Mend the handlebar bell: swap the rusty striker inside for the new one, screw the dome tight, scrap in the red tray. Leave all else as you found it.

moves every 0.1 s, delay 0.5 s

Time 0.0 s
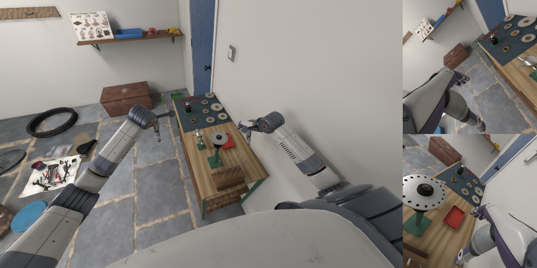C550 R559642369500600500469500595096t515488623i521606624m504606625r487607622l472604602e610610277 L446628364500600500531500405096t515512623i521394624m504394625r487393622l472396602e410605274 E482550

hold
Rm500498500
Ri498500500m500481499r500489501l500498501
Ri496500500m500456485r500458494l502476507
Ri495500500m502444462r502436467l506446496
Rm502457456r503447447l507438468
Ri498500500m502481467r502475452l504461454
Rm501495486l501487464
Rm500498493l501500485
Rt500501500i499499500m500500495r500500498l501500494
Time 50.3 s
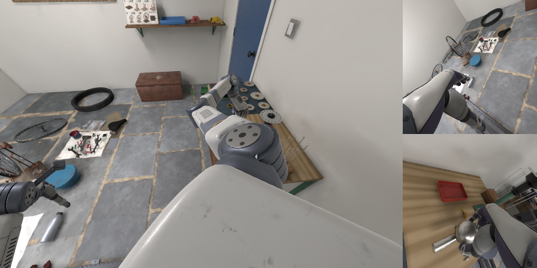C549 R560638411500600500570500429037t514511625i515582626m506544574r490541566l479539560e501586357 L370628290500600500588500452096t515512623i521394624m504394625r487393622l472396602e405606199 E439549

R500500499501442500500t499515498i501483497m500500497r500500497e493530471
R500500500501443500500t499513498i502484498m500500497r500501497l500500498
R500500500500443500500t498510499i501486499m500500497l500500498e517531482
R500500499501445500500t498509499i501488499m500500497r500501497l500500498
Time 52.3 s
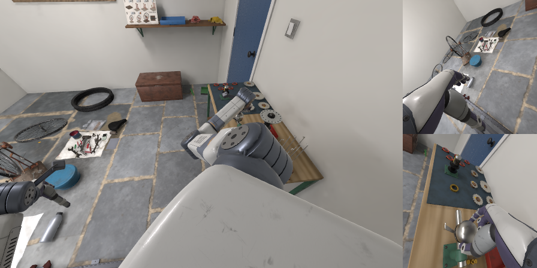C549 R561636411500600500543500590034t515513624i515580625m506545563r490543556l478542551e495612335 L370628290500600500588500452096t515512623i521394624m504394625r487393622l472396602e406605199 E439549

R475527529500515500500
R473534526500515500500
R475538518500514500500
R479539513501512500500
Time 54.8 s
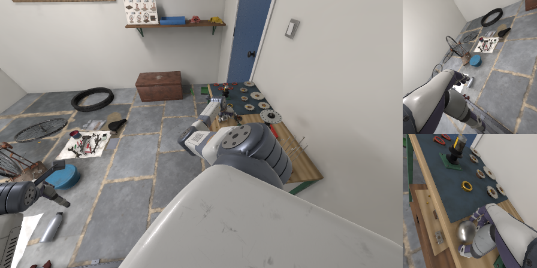C549 R542661431500600500573500568040t515508624i515585626m506543571r490540562l478540555e492608337 L370628290500600500588500452096t515512623i521394624m504394625r487393622l472396602e406605199 E439549

R500490500t500498500i500502500
R501482499500501500500l501499501
R503474496500503500500t500508500i500492500
R506469493500507500500t500512500i500489500
R509467488500511500500i500489500
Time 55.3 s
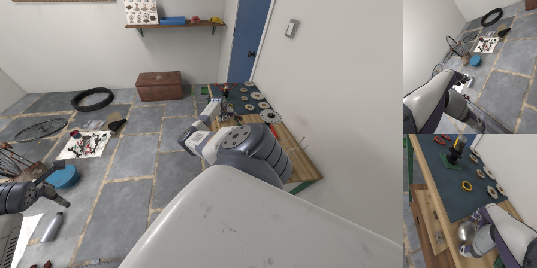C549 R542661431500600500573500568040t515509624i515585626m506543574r490540565l478540559e492608337 L370628290500600500588500452096t515512623i521394624m504394625r487393622l472396602e406605199 E439549

R513468484500514500500t500510500i500488500
R517470481500517500500t500509500i500494500
R519473480499519500500t500508500i500494500
R519476480499519500500t500500499i500496499e495488507
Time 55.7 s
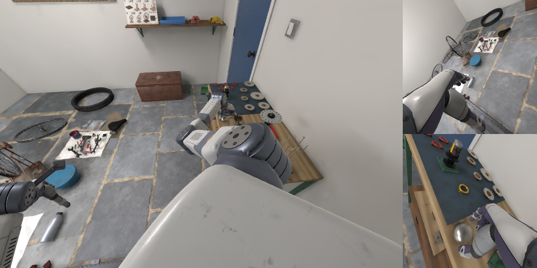C549 R543654430500600500575500567042t515508624i515586626m506543574r490540566l479539560e490607338 L370628290500600500588500452096t515512623i521394624m504394625r487393622l472396602e406605199 E439549

R520479480499519500500t501500500i500498500
R520483480500518500500t500503499i500496499
R518487482500517500500t501511498i501490498m500500498r500500498l500501498
R516490485499514500500t500501500i500499500m500500499r500500499l500500499
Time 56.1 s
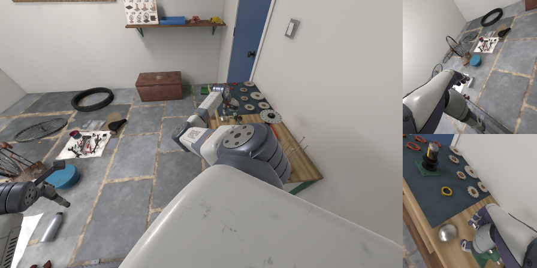C549 R548641424500600501586500552021t515521625i515571626m506543574r490540566l479539560e486603339 L370628290500600500588500452096t515512623i521394624m504394625r487393622l472396602e406605199 E439549

R511493490499510500500t500501500i500498500r501500500
R506496494500506500500t499496501i499505501m500500501r500500501l500500501
R503498497r500500501
R501499499t500499501
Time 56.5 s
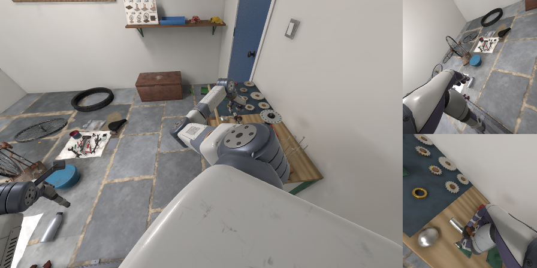C549 R555632416499600500596500528017t515524624i515568625m506543574r490540566l479539560e485599342 L370628290500600500588500452096t515512623i521394624m504394625r487393622l472396602e406605199 E439549

hold
hold
R500503501t500502500i500498500
R500506501t501505499i501497500
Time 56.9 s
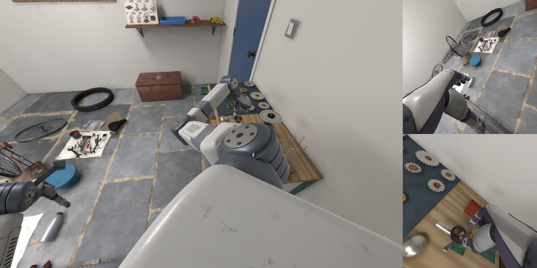C549 R560629411499600500599501512011t515527624i515565625m507543573r490540565l479539559e486598343 L370628290500600500588500452096t515512623i521394624m504394625r487393622l472396602e406606199 E439549

R500511500t500502500i500501500
R500515500i500499500
R500517500
R500517501t500505500i500496500
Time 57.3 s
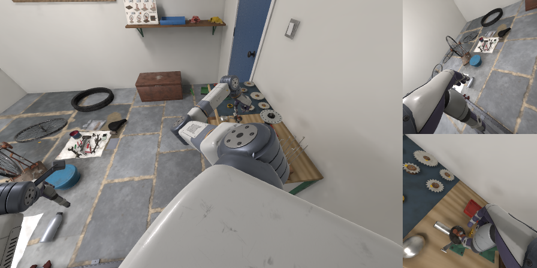C549 R561629411499600500599501512013t515526625i515567625m507543574r490540566l478539559e486598343 L370628290500600500588500452096t515512623i521394624m504394625r487393622l472396602e406606199 E439549

R499513500i500496500
R499509500t500506500i500496500
Rt500505500i500496500
Ri501495500
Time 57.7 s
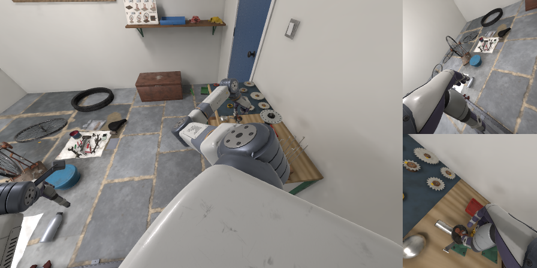C549 R561634411499600500599501512010t515529625i515566625m507543574r490540566l478539559e487599342 L370628290500600500588500452096t515512623i521394624m504394625r487393622l472396602e406606199 E439549

Rt500501500i500499500
Rt500505498i501495498
Rt501510497i501492497m500500497r500500497l501500498
R500499500t501512495i502489496
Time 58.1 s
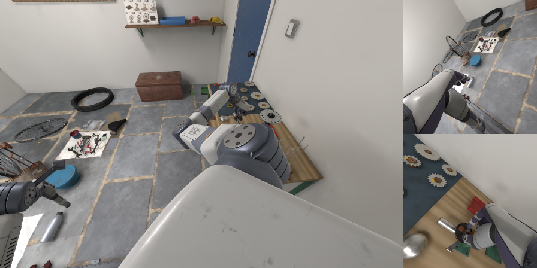C549 R560638411499600500599501512003t515534625i515562625m507543574r490540566l478539559e487601341 L370628290500600500588500452096t515512623i521394624m504394625r487393622l472396602e406605199 E439549

R500496500t501511496m500500497r500500497l501500497
R501490500m500500497r500500497
R501483500m500500497r500500497l501500498
R504480499500502500500m500500497r500500497l500500498
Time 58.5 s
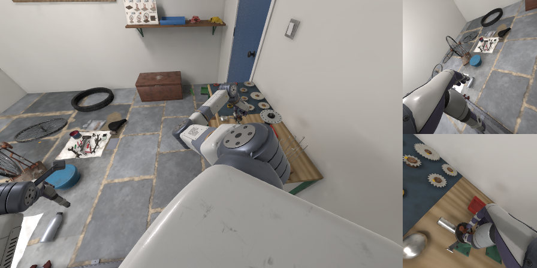C549 R560638411499600500599501512001t515535625i516560625m507543574r490540566l478539559e487601341 L370628290500600500588500452096t515512623i521394624m504394625r487393622l472396602e406605199 E439549

R509481498500504500500
R517488496499508500500m500500497r500501497l500500498
R527497494499512500500
R534505492500516500500m500500497r500501498l500501498
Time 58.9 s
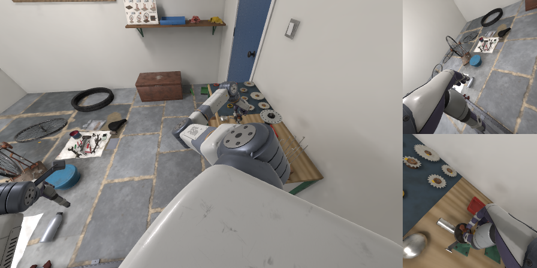C549 R560636411499600500599501512000t516537624i516560625m507544570r490540562l479539556e487601341 L370628290500600500588500452096t515512623i521394624m504394625r487393622l472396602e406606199 E439549

R540510491500518500500
R542514490500519500500m500501498r500501498l500501498
R543517490500519499500
R542521491500519499500
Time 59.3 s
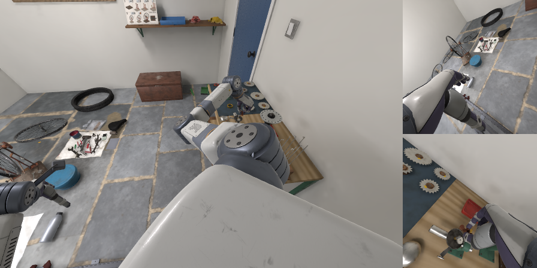C549 R565630410499600500600501504000t516537624i516560625m507544567r490540559l479540554e489598345 L370628290500600500588500452096t515512623i521394624m504394625r487393622l472396602e406605199 E439549

R543524491500519500500m500501499r499502499l500501499
R541524492500518500500
R537522493500516500500
R529517494500513500500
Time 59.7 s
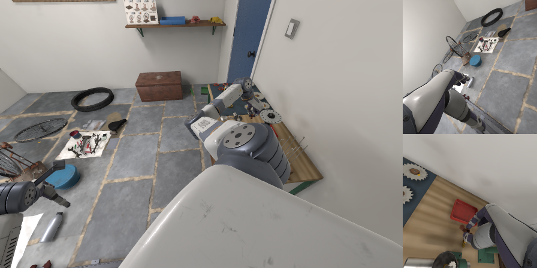C549 R581634406499600500598501479000t516537624i516560625m507544564r490541557l478541552e499597350 L370628290500600500588500452096t515512623i521394624m504394625r487393622l472396602e406606199 E439549

R520512496500509500500
R511506498500505500500
R504502499
hold
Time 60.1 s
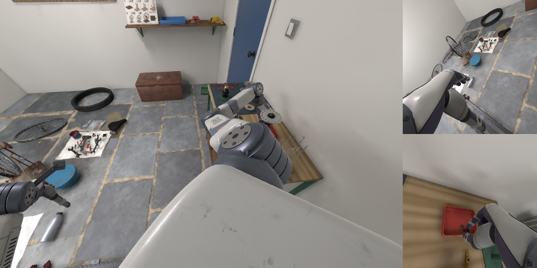C549 R598644403500600500589500455001t516537624i516560625m507545563r490543556l478542551e515597354 L370628290500600500588500452096t515512623i521394624m504394625r487393622l472396602e406606199 E439549

hold
hold
R500504500
R500509500
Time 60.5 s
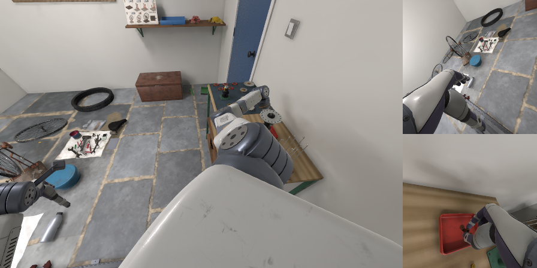C549 R605648402499600500584500445001t516537624i516560625m507545563r490543556l478542551e525596355 L370628290500600500588500452096t515512623i521394624m504394625r487393622l472396602e406606199 E439549

R500515500
R500520500
R500521500
R500518500
R500512500
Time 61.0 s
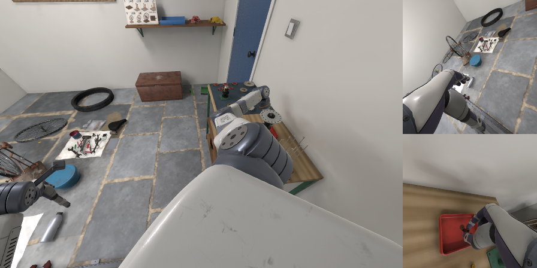C549 R605648401500600500584500445001t516537624i516560625m507545563r490543556l478542551e526596355 L370628290500600500588500452096t515512623i521394624m504394625r487393622l472396602e406605199 E439549

R500506500t501507498i501492498
R500502500t500503499i500497499
Rt500499500i500501500
Rt500497500i500503500
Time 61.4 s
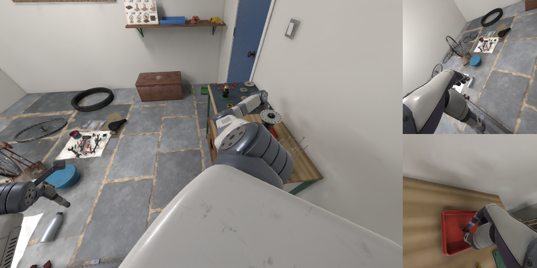C549 R605656401499600500584500445001t516537624i516560625m507545563r490543556l478542551e528598354 L370628290500600500588500452096t515512623i521394624m504394625r487393622l472396602e406606199 E439549

Rt500495500i500505500
Rt500491500i500507500m500498503r500498504l501499504
Rt499493500i499504500m500499504r500499504l500499503
Rm500498508r500498507l501498506
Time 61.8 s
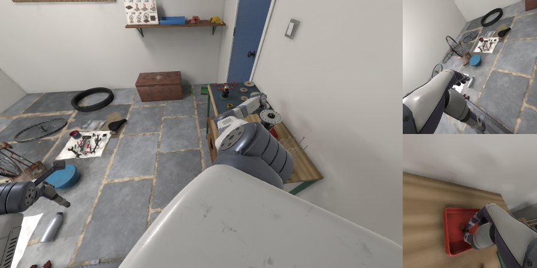C549 R605659401499600500584500445001t516536624i516560625m507545563r490543556l478542551e529599353 L370628290500600500588500452096t515512623i521394624m504394625r487393622l472396602e406605199 E439549

Rm499499507l500499503
Rm500498504r500500504l500500503
Rm500500502r500500502l500500502
Rm500500502r500500502
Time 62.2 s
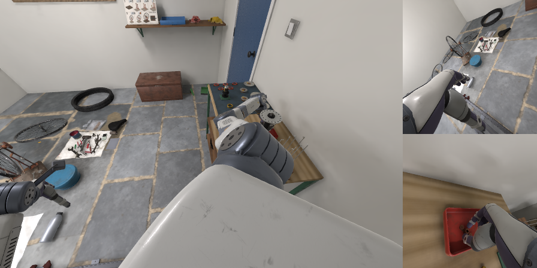C549 R605659401499600500584500445009t516531624i516565625m507545563r490543556l478541551e529599353 L370628290500600500588500452096t515512623i521394624m504394625r487393622l472396602e406606199 E439549

Rr500500502
Rr500500502l501500501
R500497500m500501501
R500493500r500499501e496496503
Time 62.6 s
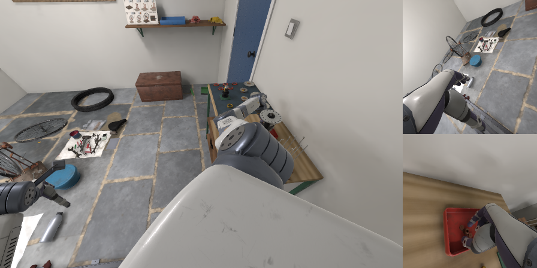C549 R605659401499600500584500445013t515527624i515567625m507542571r490541563l478540557e529599353 L370628290500600500588500452096t515512623i521394624m504394625r487393622l472396602e406606199 E439549

R499486500m500501501l500499501e492494504
R499478500500498500500
R496475499498493501500
R491478499496486502500
R486485499494479502500
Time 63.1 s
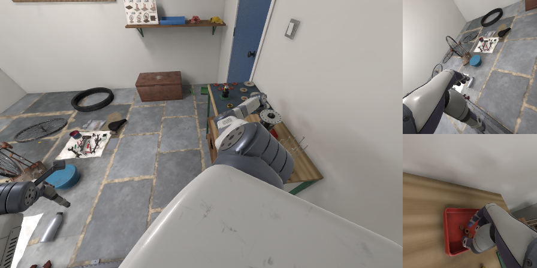C549 R605658401499600500584500445013t515527624i515567625m507543573r490541566l479540559e529599353 L370628290500600500588500452096t515512623i521394624m504394625r487393622l472396602e406606199 E439549

R483492499493474502500
R481496498491470502500
R479497498491469502500
R479498498491468501500
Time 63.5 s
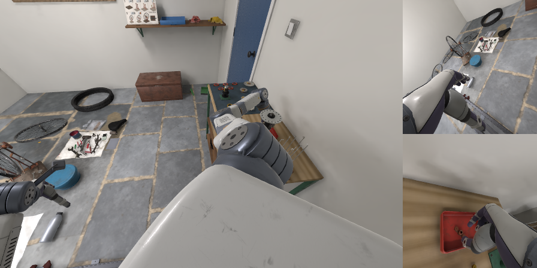C549 R604650401499600498587500451013t515527624i515567625m507543574r490540566l478539560e525597355 L370628290500600500588500452096t515512623i521394624m504394625r487393622l472396602e406605199 E439549

R479498498491468499500
R479500497490469498500
R479502496490468497500e475512481
R479504495491468497500e477513478
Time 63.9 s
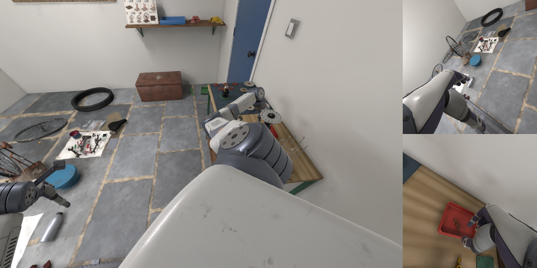C549 R597646400498599487599500486013t515527624i515567625m507543574r490540566l478539560e515600352 L370628290500600500588500452096t515512623i521394624m504394625r487393622l472396602e406605199 E439549

R479505495492468496500e479516474
R479506495493469494500
R480507494493469494500
R480507494494470494500
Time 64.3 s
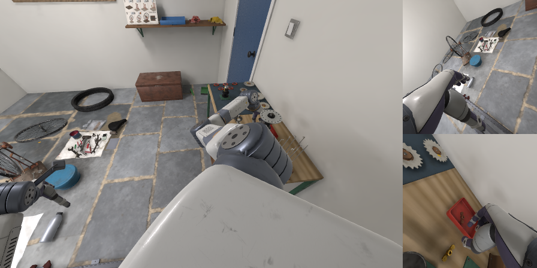C549 R589646399508597475596500529013t515527624i515567625m507543574r490540566l478539560e505605346 L370628290500600500588500452096t515512623i521394624m504394625r487393622l472396602e406605199 E439549

R482506494495472494500
R485505495496477494500
R490504496498484496500
R494502498499491498500
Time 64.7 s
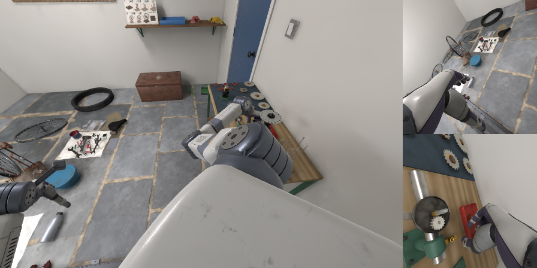C549 R581648397526592472574499567013t515527624i515567625m507543574r490540566l478539560e496612336 L370629290500600500588500452096t515512623i521394624m504394625r487393622l472396602e406606199 E439549

hold
hold
R500500500500500500500
hold
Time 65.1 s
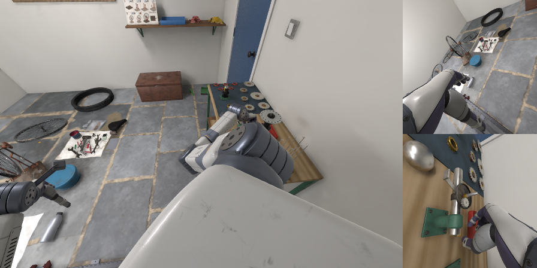C549 R575650395543588479545500589013t515527624i515567625m507543574r490540566l478539560e493620323 L370629290500600500588500452096t515512623i521394624m504394625r487393622l472396602e406606199 E439549

Rt500499500
R502503499t500503499i500496499m500500499r500500499l501500499
R504507499t500502500i500498500m499500500l501500500
R506512498t500503500i500497500
R508516497t501506499i501494499m500500498r500501498l500501498
R509519496t500500501i500500501m500500501r500500501l500501500
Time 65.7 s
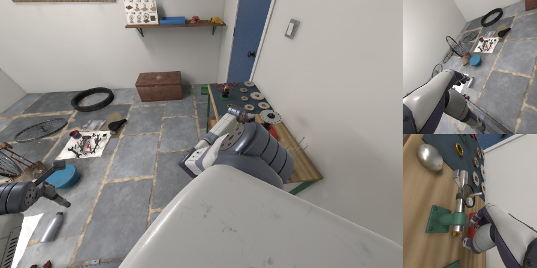C549 R574650395545587481540500592013t515527624i515567625m507543574r490540566l478539560e493621320 L370629290500600500588500452096t515512623i521394624m504394625r487393622l472396602e406606199 E439549

R509519496t500501500i500497499m500501500r500501500
R507515497t500500501i500498501m500500502r500500501
R504509498t500503500i500495500
R502504499m500500501
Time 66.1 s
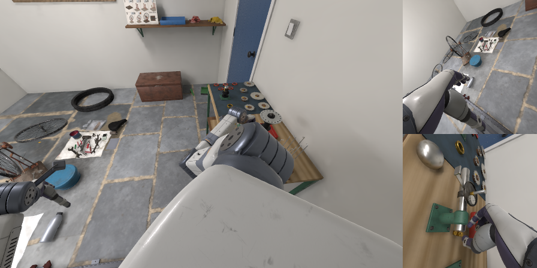C549 R575653394545587480540500591010t515529624i515565625m506543574r490540566l479539559e494622319 L370629290500600500588500452096t515512623i521394624m504394625r487393622l472396602e406606199 E439549

Rt499504500i500496500
R500500500
Rt500499500i500499500
Rt501503499i501495498m500500499
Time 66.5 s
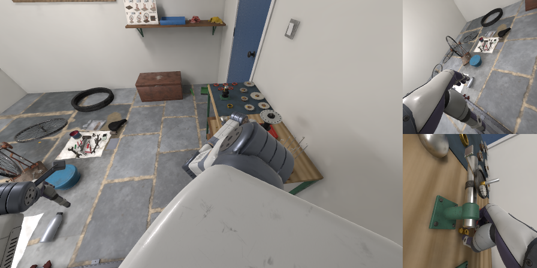C549 R579660393545587481540500592007t515530624i516562625m506544574r490541566l479540559e497624317 L370629290500600500588500452096t515512623i521394624m504394625r487393622l472396602e406606199 E439549

R499499500t502508498i502491497m500500497r500500497l500500498
R498496501t501512496i502489496
R496491502m500500497r500500497l501500497
R494485503m500500497r500500497
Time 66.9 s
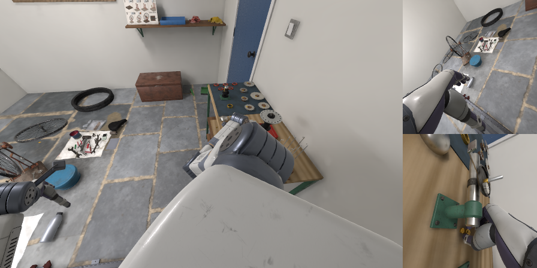C549 R579661392545587481540500592003t515533624i516559626m506543574r490540566l479540559e497625317 L370629290500600500588500452096t515512623i521394624m504394625r487393622l472396602e406606199 E439549

R492479504m500500497r500500497l501501498
R490474506500501500500m500500497l500500498
R490469509500503500500t502510497m500500497r500500497l500500498
R490464513500505500500
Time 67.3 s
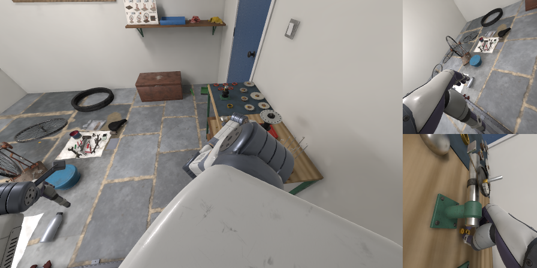C549 R579660392545587481540500592001t515534624i516557625m506544572r490540564l478540558e497625317 L370629290500600500588500452096t515512623i521394624m504394625r487393622l472396602e406606199 E439549

R489462518500508500500m500500497r500501497l500501498
R487461523500510500500
R483467525499512500500m500500497r500501498l500501498
R477474526499513500500
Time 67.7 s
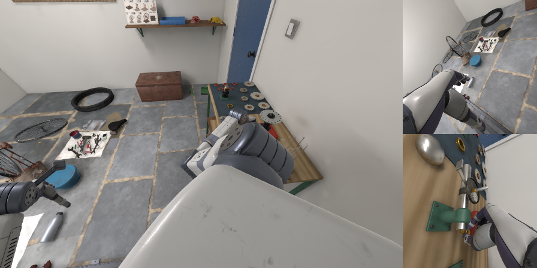C549 R576653394545587480541500591001t515534624i516557625m506544569r490540561l479540555e494622319 L370629290500600500588500452096t515512623i521394624m504394625r487393622l472396602e406606199 E439549

R476485524500511500500
R478494520500509499500m500501498r499501499l500501499
R485501513500506500500
R492503507
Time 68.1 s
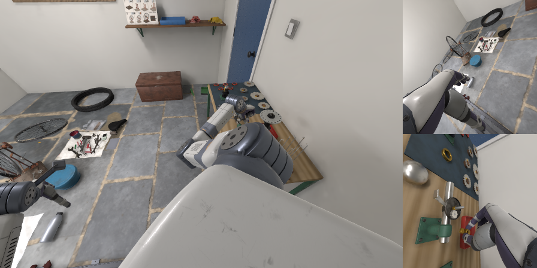C549 R571638401543587476550499587001t516534624i516557625m506544566r490541558l478541553e491615329 L370629290500600500588500452096t515512623i521394624m504394625r487393622l472396602e406606199 E439549

R497503502
R499502500
R500501500500500500500
hold
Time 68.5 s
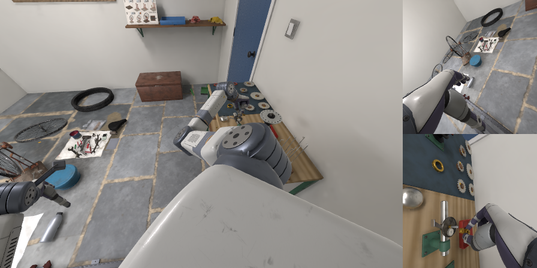C549 R562631410539587469563500578001t516534624i516557625m506544564r490541557l478541551e488606337 L370629290500600500588500452096t515512623i521394624m504394625r487393622l472396602e406606199 E439549

R500500500
hold
R500501500
R501502501
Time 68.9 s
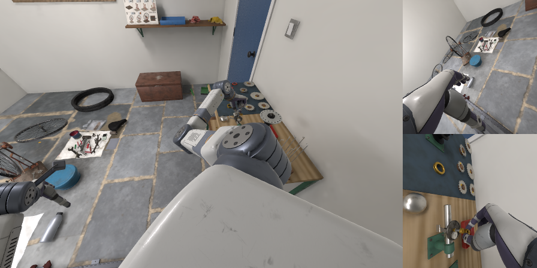C549 R560632412537587468565500576002t516534624i516557625m506545562r490542556l478542551e488606338 L370629290500600500588500452096t515512623i521394624m504394625r487393622l472396602e406606199 E439549

R501504501
R501505501
R500506500
R500506500
R500506499
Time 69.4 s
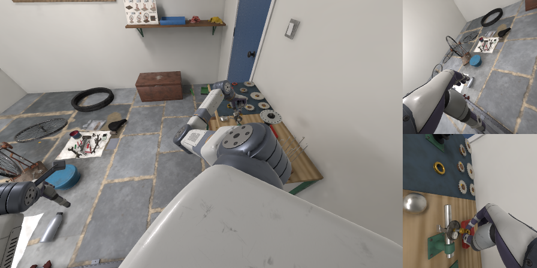C549 R560632412537587468565500576002t516534624i516557625m506545562r490542556l478542551e488606338 L370629290500600500588500452096t515512623i521394624m504394625r487393622l472396602e406606199 E439549

R500506500
R499506500
R499506500
R500505500
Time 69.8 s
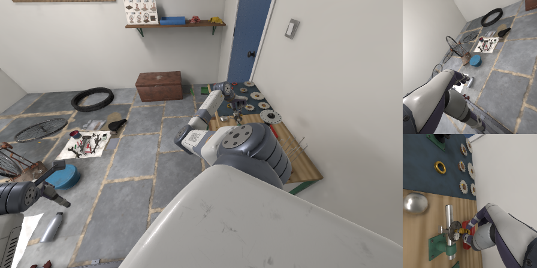C549 R560634412538587468565500576002t516534624i516557625m506545562r490542556l478542551e489606337 L370629290500600500588500452096t515512623i521394624m504394625r487393622l472396602e406606199 E439549

R500505500
R500506500
R499506500t501508498i501492498r500501500
Rt500503499i500497499
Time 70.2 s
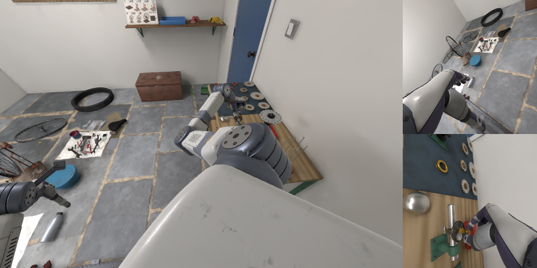C549 R560636412537587468565500576002t516534624i516557625m506545562r490542556l478542551e489607337 L370629290500600500588500452096t515512623i521394624m504394625r487393622l472396602e406606199 E439549

Rt500499500i500501500r500499500
Rt500496500i500503500r500499500
Rt500495500i500505500
Rt500492500i499509499m500499505r500500503l501498502
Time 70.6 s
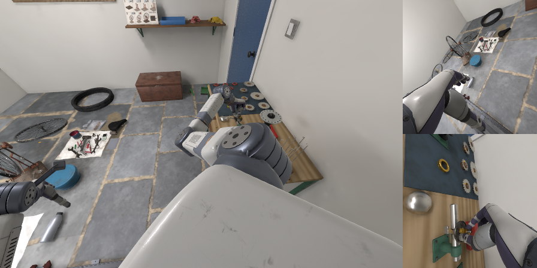C549 R560639412538587468565500576002t516534624i516557625m506545562r490542556l478542551e490608336 L370629290500600500588500452096t515512623i521394624m504394625r487393622l472396602e406606199 E439549

Rt500496501i499507500m500499504r500499503l500499503
Rm500499508r500499507l501498506
Rm500500505l500499503
Rm500500503
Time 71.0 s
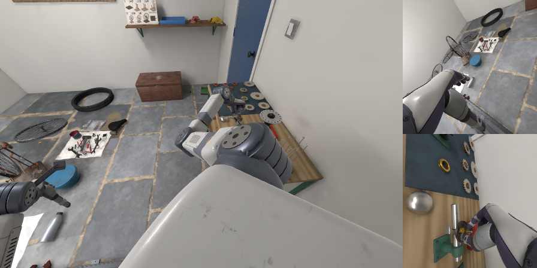C549 R560639412537587468565500576005t515532624i516559626m506545562r490541556l478542551e490608336 L370629290500600500588500452096t515512623i521394624m504394625r487393622l472396602e406606199 E439549

Rm500500502r500500502l501499503
Rt500499500m500500502r500500502
Rr500500502
Rm500500502r500500502
